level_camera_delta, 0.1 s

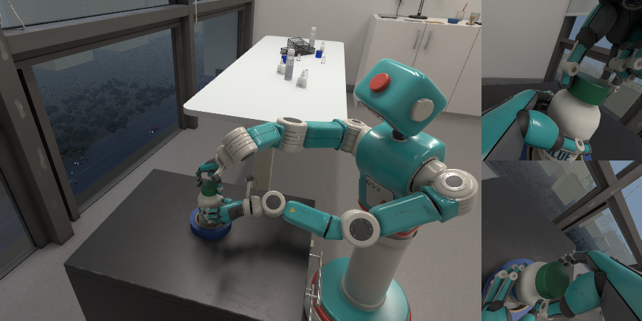R -61 461 605, 0 100 0, -83 0 56, 51, tips 10 -1 82, 16 61 83, 4 60 83, -6 26 40, -15 27 37. L -61 514 601, -78 24 58, 60 0 80, 53, tips 10 3 82, 14 -59 83, 3 -60 83, -8 -60 80, -19 -57 73. Camera 591, 2 53 85, 100 -4 0

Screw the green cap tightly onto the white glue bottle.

R499500500500483500496t500502501i500499500m500500500r500500501l501499502 L500500500500500500485t500462496i500521497m500512498r500506500l499501500
